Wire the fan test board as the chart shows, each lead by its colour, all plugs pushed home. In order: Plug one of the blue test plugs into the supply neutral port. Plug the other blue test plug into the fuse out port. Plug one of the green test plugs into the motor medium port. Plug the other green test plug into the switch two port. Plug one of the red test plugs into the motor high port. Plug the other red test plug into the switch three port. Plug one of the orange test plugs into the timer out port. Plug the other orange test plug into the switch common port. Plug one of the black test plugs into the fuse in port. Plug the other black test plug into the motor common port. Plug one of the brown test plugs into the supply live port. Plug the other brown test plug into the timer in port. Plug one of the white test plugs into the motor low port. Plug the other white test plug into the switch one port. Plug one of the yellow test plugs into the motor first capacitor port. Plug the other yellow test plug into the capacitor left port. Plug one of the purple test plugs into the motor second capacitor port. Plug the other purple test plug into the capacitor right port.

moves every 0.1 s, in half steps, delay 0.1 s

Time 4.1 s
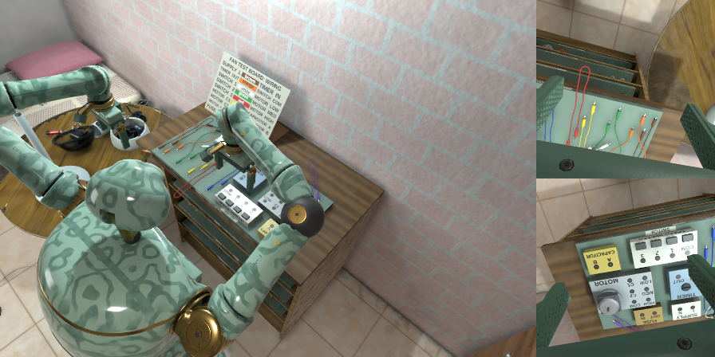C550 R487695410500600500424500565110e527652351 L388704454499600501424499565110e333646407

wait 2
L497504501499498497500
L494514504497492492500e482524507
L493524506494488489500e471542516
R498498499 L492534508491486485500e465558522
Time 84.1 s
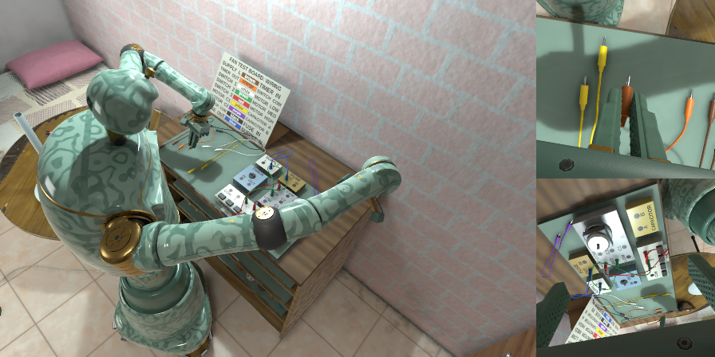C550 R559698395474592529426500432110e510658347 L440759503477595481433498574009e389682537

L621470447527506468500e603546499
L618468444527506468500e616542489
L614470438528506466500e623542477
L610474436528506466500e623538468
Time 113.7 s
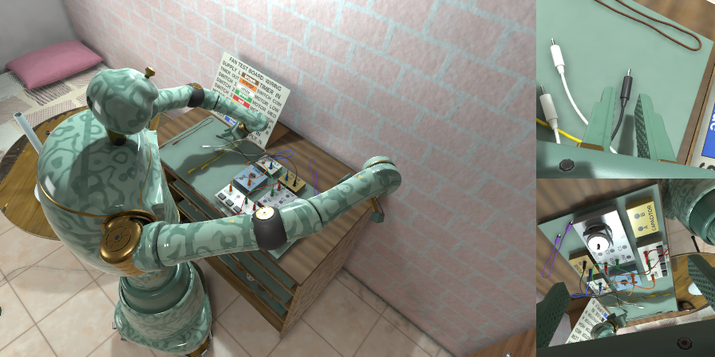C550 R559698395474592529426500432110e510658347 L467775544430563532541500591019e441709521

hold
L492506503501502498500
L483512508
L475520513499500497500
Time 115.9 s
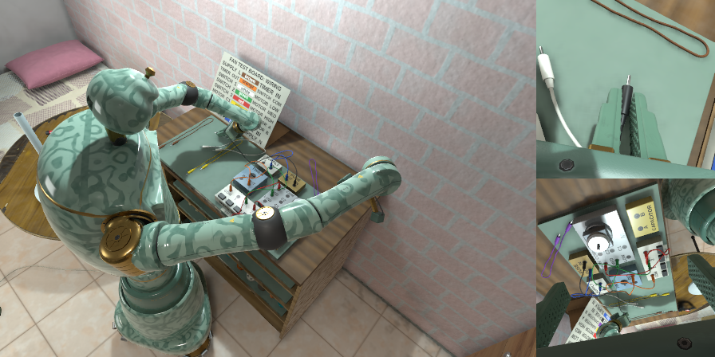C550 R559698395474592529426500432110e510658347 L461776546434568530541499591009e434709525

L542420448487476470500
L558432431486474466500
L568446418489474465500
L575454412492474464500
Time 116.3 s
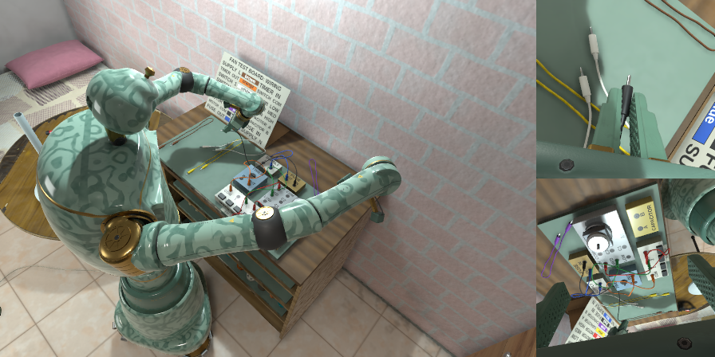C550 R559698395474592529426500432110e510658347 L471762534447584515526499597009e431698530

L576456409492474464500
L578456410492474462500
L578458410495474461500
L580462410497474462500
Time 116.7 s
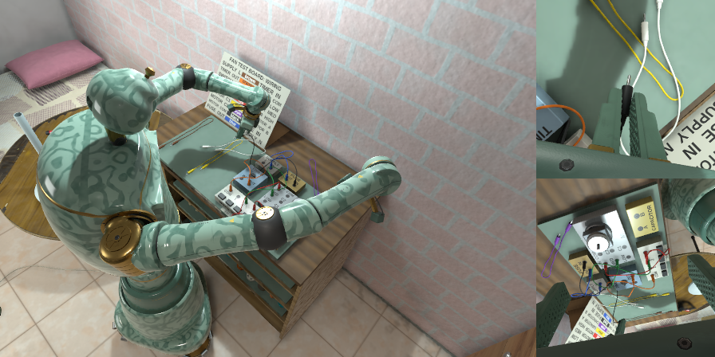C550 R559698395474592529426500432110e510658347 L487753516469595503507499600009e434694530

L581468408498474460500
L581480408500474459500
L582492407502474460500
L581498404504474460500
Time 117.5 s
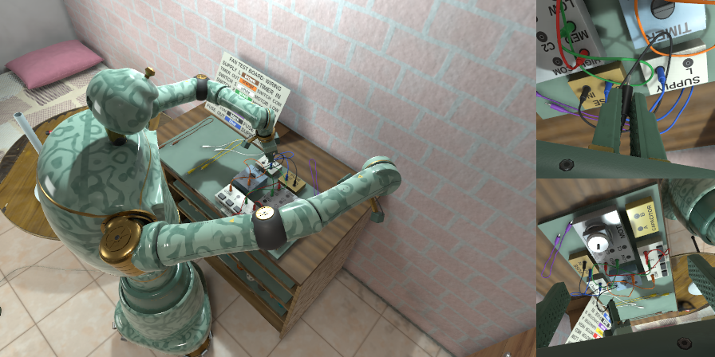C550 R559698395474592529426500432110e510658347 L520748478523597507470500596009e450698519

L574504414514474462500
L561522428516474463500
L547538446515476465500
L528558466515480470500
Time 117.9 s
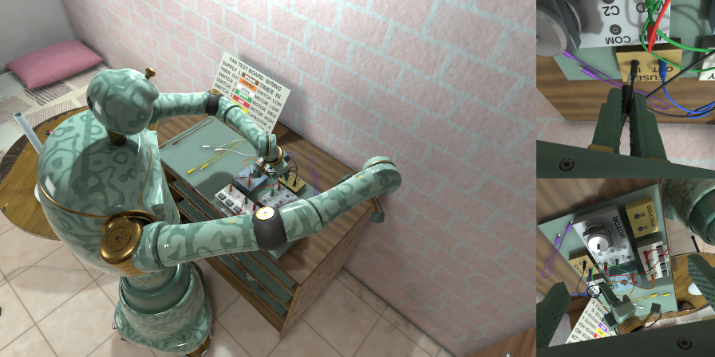C550 R559698395474592529426500432110e510658347 L535751462544587523453500588009e462703505

L514568482513482475500
L506566492510488482500
L502556494507492490500
L501538498504496495500
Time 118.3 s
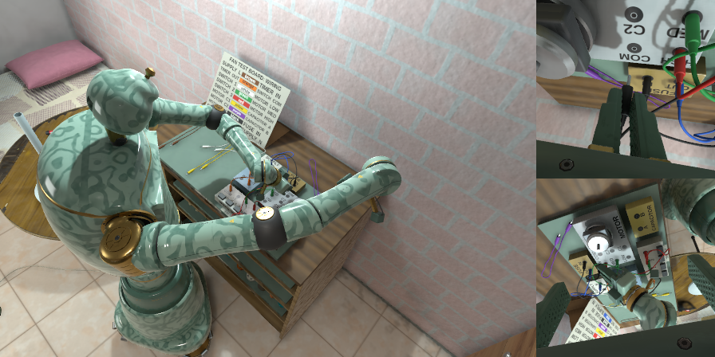C550 R559698395474592529426500432110e510658347 L538764459553577535444501583009e464712495

L498522499
L498510499
hold
L500500500
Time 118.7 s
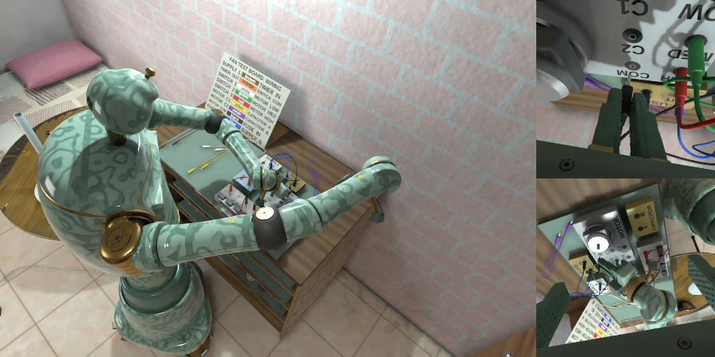C550 R559698395474592529426500432110e510658347 L538768459554576537443501582009e464715493

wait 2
L497502501
L496508500
L496512500
L498512499
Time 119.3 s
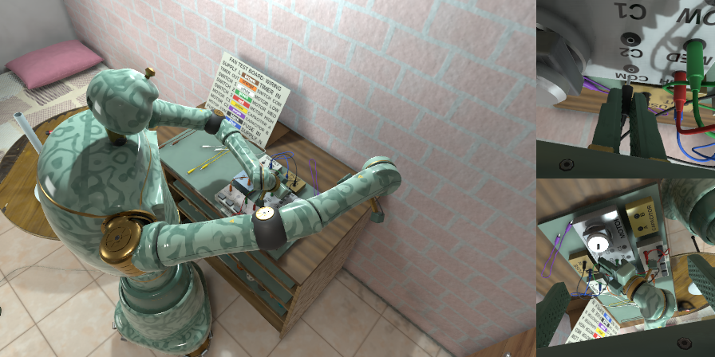C550 R559698395474592529426500432110e510658347 L538769459554576537443501582009e464715493

L498510499
L498510499
L500510500
L500512500
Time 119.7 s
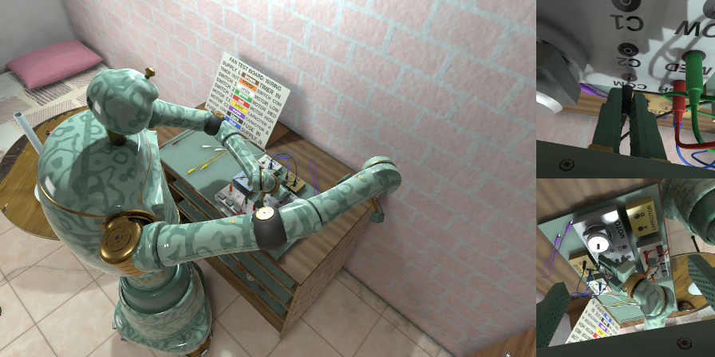C550 R559698395474592529426500432110e510658347 L538772459554576537443501582009e463716492

L500514500
L500516500e501500498
L500518500e501500498
L500520500
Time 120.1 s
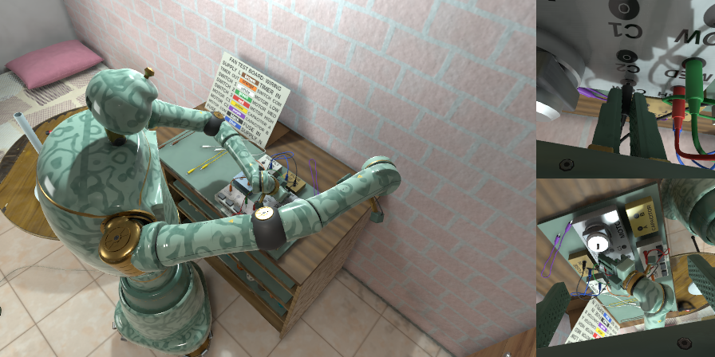C550 R559698395474592529426500432110e510658347 L538773459554575537443501582009e463717492

L500524500
L500524500
L500524500
L502502501500500500500
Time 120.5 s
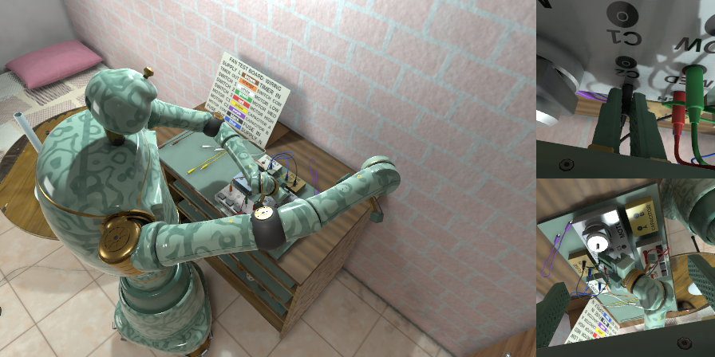C550 R559698395474592529426500432110e510658347 L538774459555575538443501582009e463717491

L500502500497500503500
hold
hold
hold
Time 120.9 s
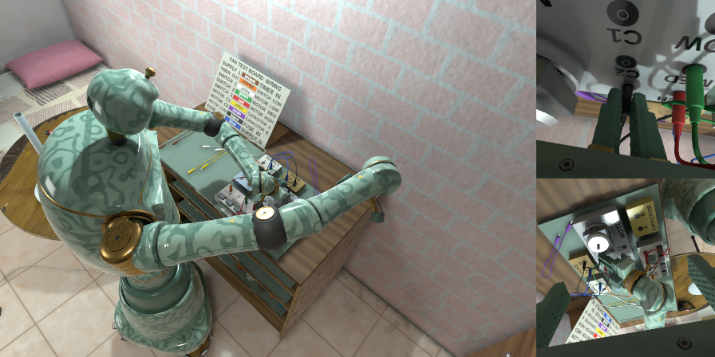C550 R559698395474592529426500432110e510659347 L538774459554575537443501582010e463717491

hold
L500500500500500500500
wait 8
L500500500500500500510
hold
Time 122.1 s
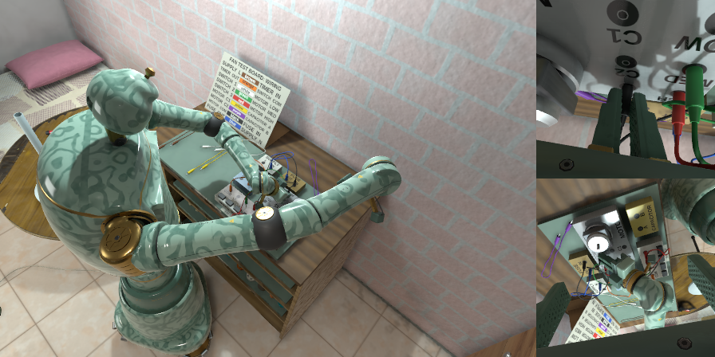C550 R559698395474592529426500432110e510658347 L538774459554575537442501582010e463717491

L498502499499502502500
hold
L498496499
L495488496
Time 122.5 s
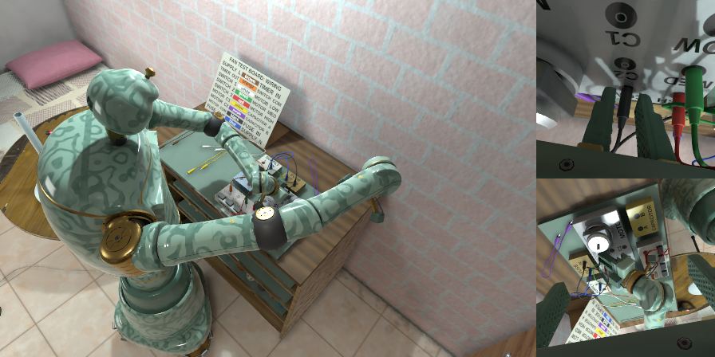C550 R559698395474592529426500432110e510658347 L538775459554576537443500582020e463717491

L490476493
L481456489497498503500
L475436492492498509500
L474420500488498517500e506462527
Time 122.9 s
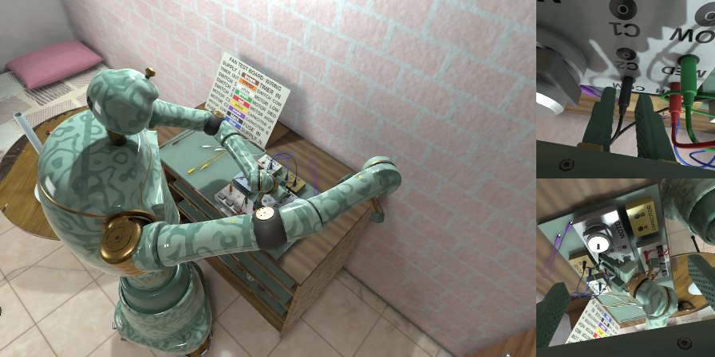C550 R559698395474592529426500432110e510658347 L536770457553577536443501582020e463716493

L469416511485496524500e505452535
L452430525482496527500e493456547
L431454538479496528500
L412478552480496526500
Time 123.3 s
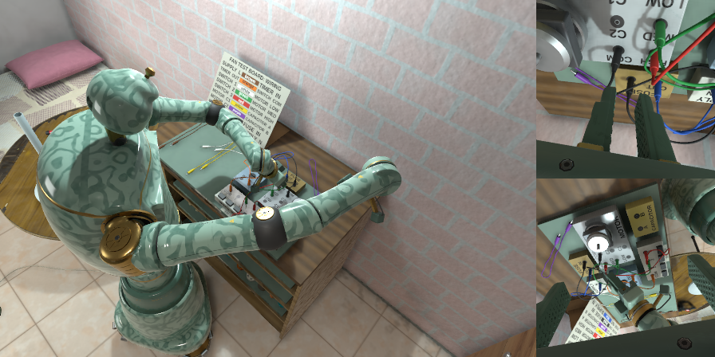C550 R559698395474592529426500432110e510658347 L529754459541587529441501581020e463708500

L401492558482494527500
L393500561482494527500
L393500561482496527500
L393500561483496525500
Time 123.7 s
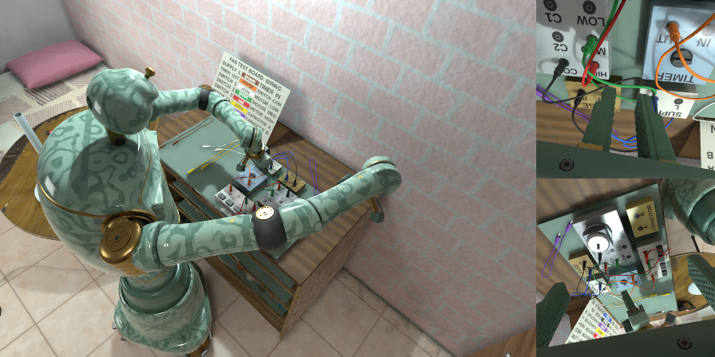C550 R559698395474592529426500432110e510658347 L509751470523596517438501579020e451704516

L393500561481496524500
L393502561480496526500
L394506559480496526500
L395512557481496524500
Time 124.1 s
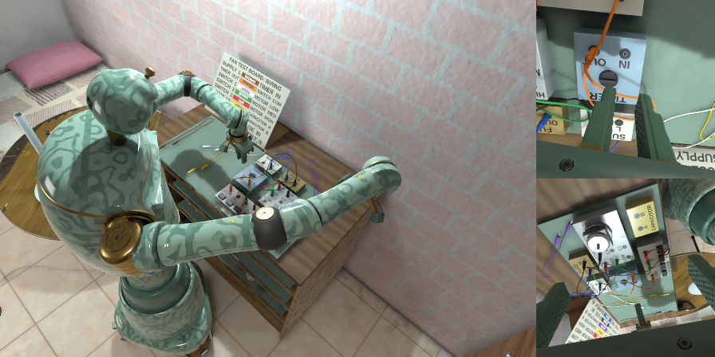C550 R559698395474592529426500432110e510658347 L488751482507600504436501577020e432700529

L397518558481494524500
L396522560481494524500
L396526560481496524500
L397526558482496523500
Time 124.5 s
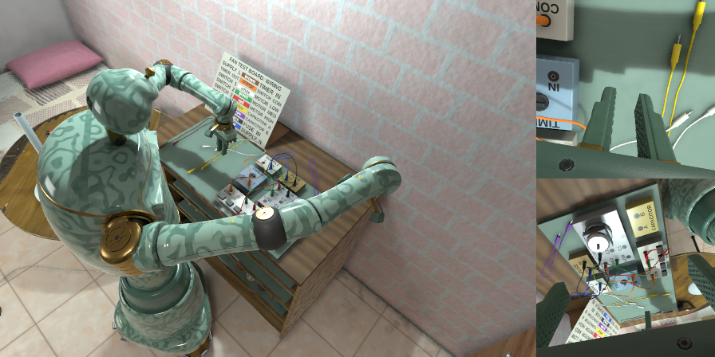C550 R559698395474592529426500432110e510658347 L466755494490599490433501574020e411694536

L399524557482496523500
L399522557480496522500
L399522557480496522500
L399522557482496523500
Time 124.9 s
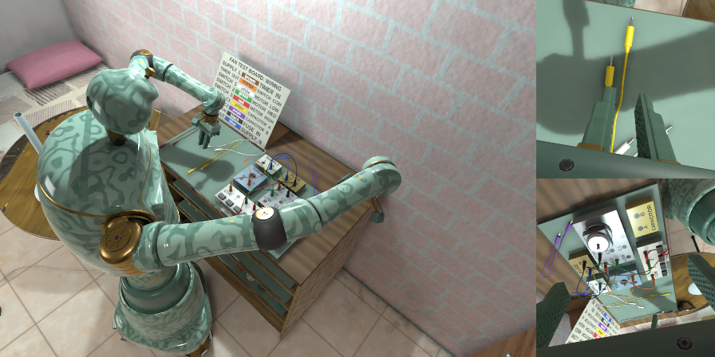C550 R559698395474592529426500432110e510658347 L445760506475594475431501572020e393686538

L399522557482496523500
L401522558480498522500
L401524558481498520500
L404524557481496520500
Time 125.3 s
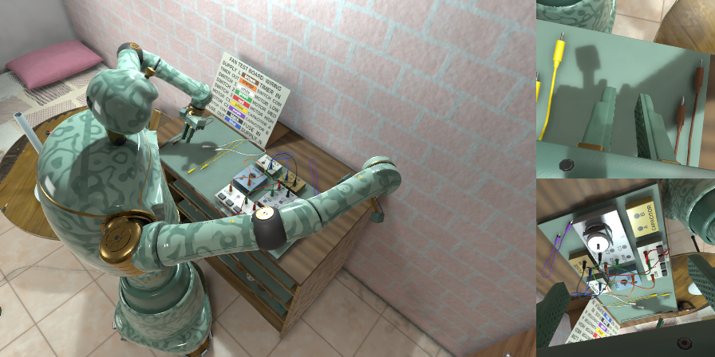C550 R559698395474592529426500432110e510658347 L424764518463584461429501570020e385679536

L411528551481496520500
L428536541481498520500
L449544528483498519500
L471538516487498514500
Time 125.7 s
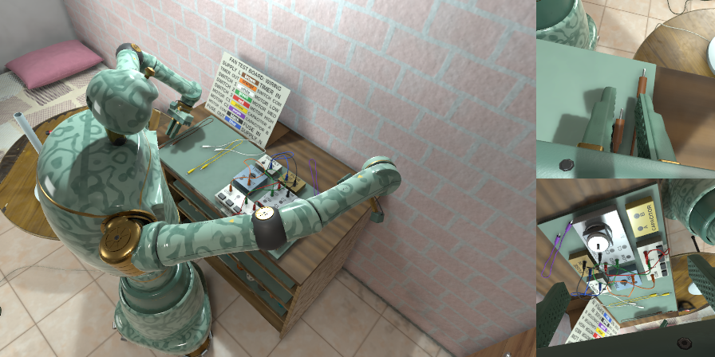C550 R559698395474592529426500432110e510658347 L406770528453572448427501568020e385681536

L488528508492500508500
L497514501
hold
L500500500502500501500
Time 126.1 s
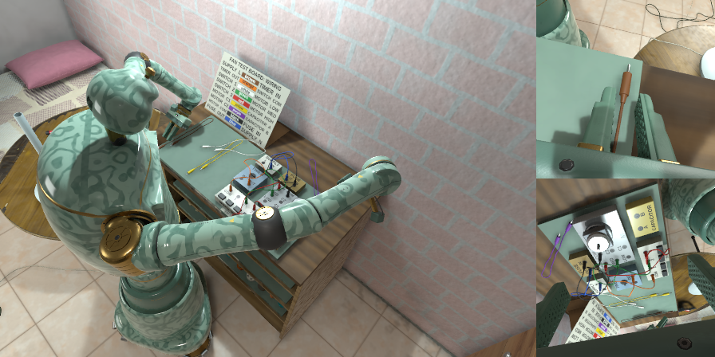C550 R559698395474592529426500432110e510658347 L403777531449565443426501567020e390688537

hold
hold
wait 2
L501498498
hold
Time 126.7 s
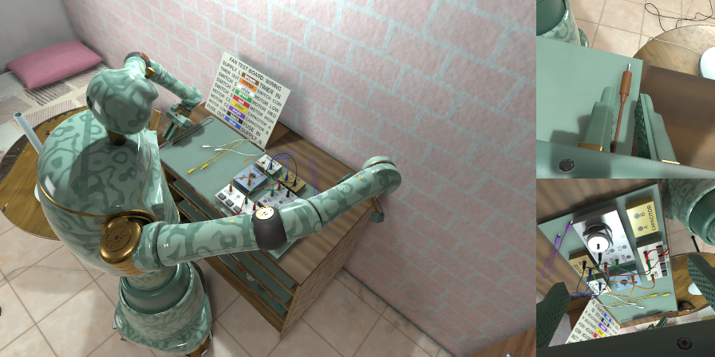C550 R559698395474592529426500432110e510658347 L403777531449565444426500567020e390689537

hold
L492504492
L485510485
L477516477
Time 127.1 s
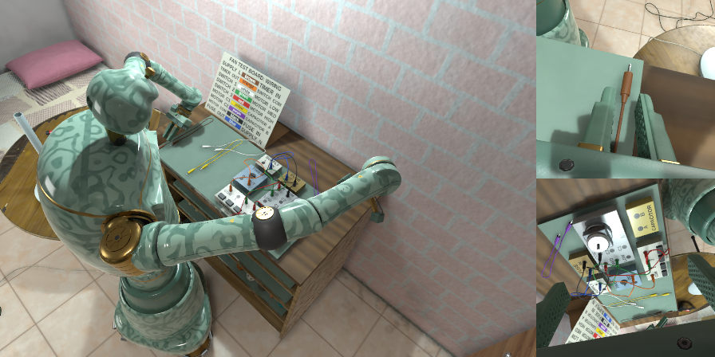C550 R559698395474592529426500432110e510658347 L402777530449565444426500567020e389688537

L474518474
L479520478
L487520486
L493518495
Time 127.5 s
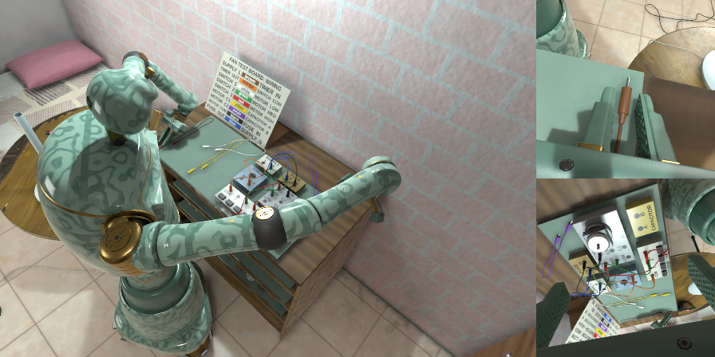C550 R559698395474592529426500432110e510658347 L398781526449565444426500567020e388688537

L498512499
L500506500
hold
hold
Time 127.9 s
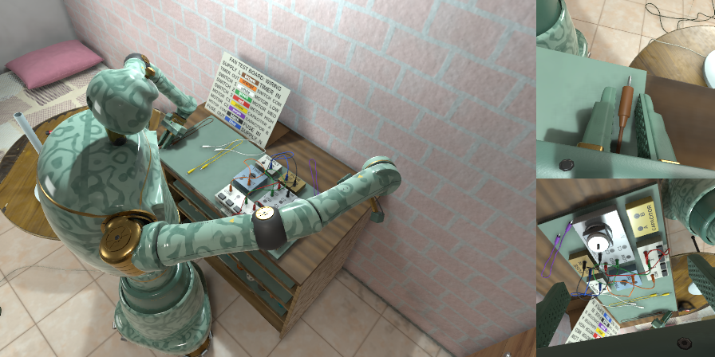C550 R559698395474592529426500432110e510658347 L397784525449565444426500567020e389690536

L500500500500500500480
hold
hold
hold
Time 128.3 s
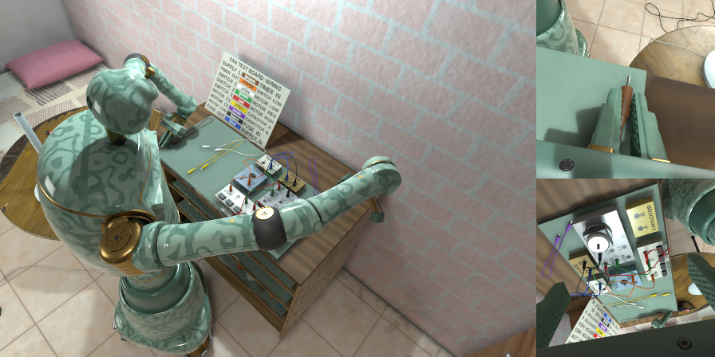C550 R559698395474592529426500432110e510658347 L397784525448565444426500567009e389690536

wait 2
L501488498
L503474499501502498500
L510450498505506493500
L521432496512512488500
L541426491519516482500
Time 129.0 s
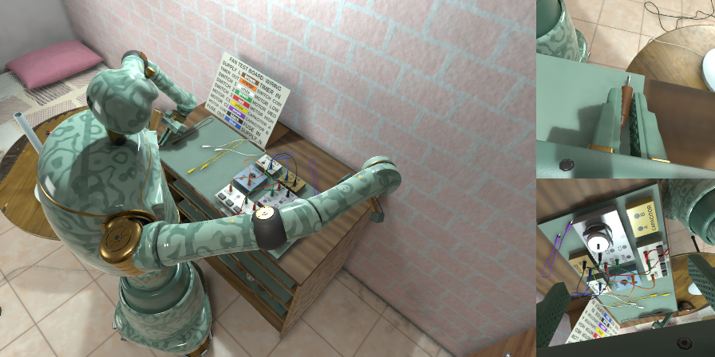C550 R559698395474592529426500432110e510658347 L398778525449567446427500569009e387685537

L560430487521520476500
L583446484521524472500
L601464483522524470500
L611476480521524467500
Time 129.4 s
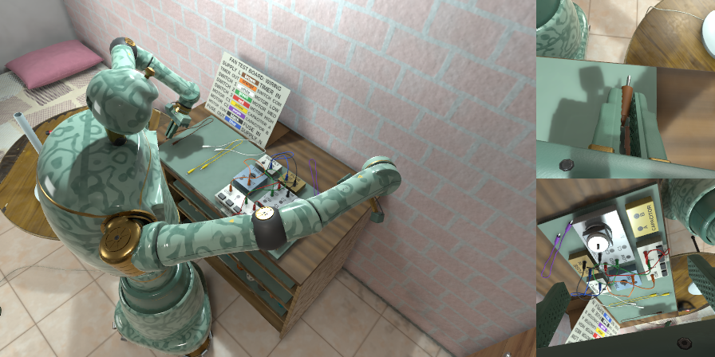C550 R559698395474592529426500432110e510658347 L410765522454581464438500579009e381674535

L615480480521524467500
L618480479519524465500
L618480479518524464500
L619478477515524465500
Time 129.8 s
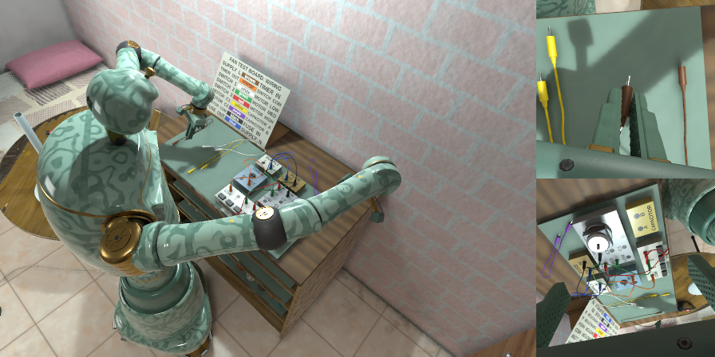C550 R559698395474592529426500432110e510658347 L434760518470594484453500588009e386679537

L619478477513524464500
L619476477512524462500e551532502
L617476476512524462500e552528501
L620474473510524461500e555526500
